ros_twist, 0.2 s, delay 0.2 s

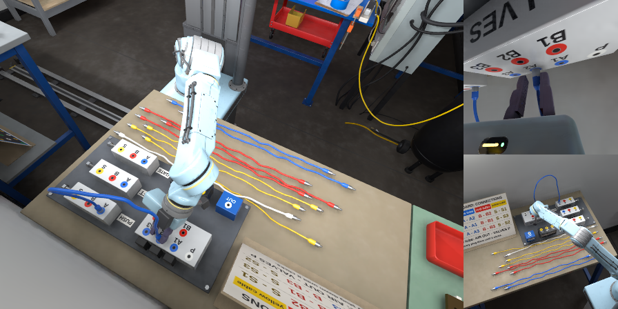R 739 335 80, 59 -13 -80, 22 97 1, 21. Camera 833 500 665, -54 -17 -82, -43 90 9

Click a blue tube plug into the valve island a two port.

twist: {linear: {x: -0.067, y: 0.019, z: 0.040}, angular: {x: -0.01, y: 0.02, z: 0.02}}
gripper: {position: 0.023}
